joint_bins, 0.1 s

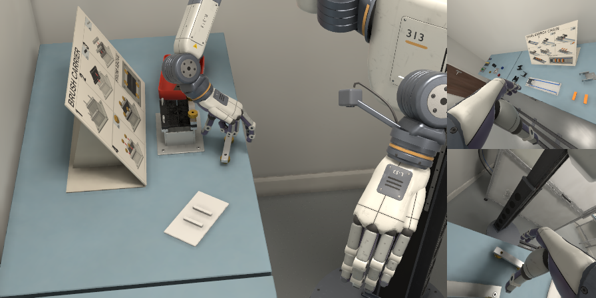R joints 78 111 -119 114 -66 68 54, 160 -448 923, 0 0 -100, -39 92 0, 96, tips 15 -11 123, 23 101 125, 6 104 125, -10 40 66, -21 39 59. L joints 94 23 -66 87 59 -97 56, 629 68 1285, 0 0 -100, -100 0 0, 96, tips 15 12 123, 21 -106 124, 4 -106 125, -13 -107 122, -28 -104 102. Torso joints 809. Camera 1237 217 1998, -63 -40 -66, -52 85 -1

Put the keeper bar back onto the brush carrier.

128 126 125 126 128 125 127 195 128 129 128 128 126 129 128 126 128 128 128 128 128 128 128 128 128 128 128 128 128 128 255 128 128 128 128 128 128 128 128 128 128 128 128 128 128 128 128
